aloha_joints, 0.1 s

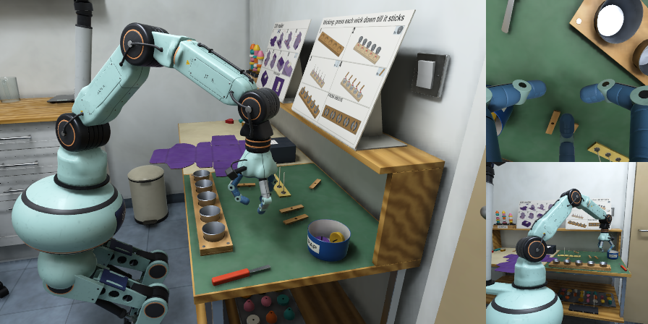R joints 41 33 75 7 64 -139, 428 -376 98, -2 0 -100, -9 100 0, 40, tips 0 -35 137, 21 12 133, -22 13 133. Torso joints 152. Base. Camera 249 -1063 503, 19 91 -38, 98 -21 -1
[0.713, 0.576, 1.312, 0.128, 1.123, -2.423, 0.28, 0.000, -0.035, 0.137, 0.021, 0.012, 0.133, -0.022, 0.013, 0.133, 0.152, 0.000, 0.000, 0.000]

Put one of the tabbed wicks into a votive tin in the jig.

[0.664, 0.566, 1.319, 0.121, 1.120, -2.359, 0.22, 0.000, -0.026, 0.132, 0.020, 0.012, 0.132, -0.019, 0.011, 0.133, 0.152, 0.000, 0.000, 0.000]
